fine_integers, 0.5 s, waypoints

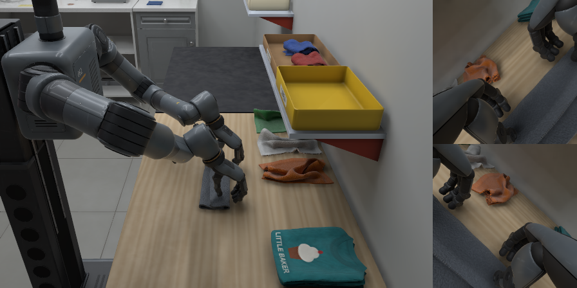R 525 -104 36, -13 -1 -99, 99 9 -13, 27, tips 17 26 123, 26 69 124, 6 70 125, -15 70 121. L 529 64 34, -13 3 -99, -97 22 13, 30, tips 16 -24 124, 26 -70 125, 6 -70 125, -15 -70 121. Base. Camera 477 -1061 782, 1 86 -51, 100 -1 0
52510,-10428,3572,-20507,-22504,1475,2705,1721,2592,12300,2552,6881,12425,560,7013,12450,-1463,6990,12123,52856,6413,3362,19028,-23909,-1501,2964,1632,-2381,12379,2560,-6986,12472,560,-7005,12483,-1465,-7025,12147,0,0,0

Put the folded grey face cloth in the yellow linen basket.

52550,-10453,2544,-20515,-22505,1464,3020,1719,2302,12310,2562,6943,12441,560,6937,12412,-1482,7003,12120,52851,6412,2481,19023,-23922,-1491,3007,1639,-2342,12386,2543,-7038,12463,560,-7031,12463,-1457,-7034,12143,1,0,2
